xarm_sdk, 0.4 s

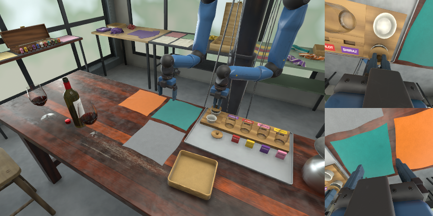R 450 -250 126, 0 0 -100, 0 -100 0, 94. L 313 23 81, 0 0 -100, 10 -99 0, 15. Base. Camera 1229 299 724, -65 -49 -59, -60 80 -1
right.set_servo_cartesian([450.0, -250.0, 125.6, 180.0, 0.0, 0.0])
right.set_gripper_position(850)
left.set_servo_cartesian([312.7, 23.2, 81.3, -179.7, 0.0, 6.0])
left.set_gripper_position(133)
base.move(0.0, 0.0, 0.0)

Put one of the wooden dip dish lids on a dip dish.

right.set_servo_cartesian([450.4, -250.2, 125.3, 180.0, 0.0, 0.0])
left.set_servo_cartesian([312.6, 23.2, 77.8, -179.8, 0.0, 6.0])
left.set_gripper_position(82)
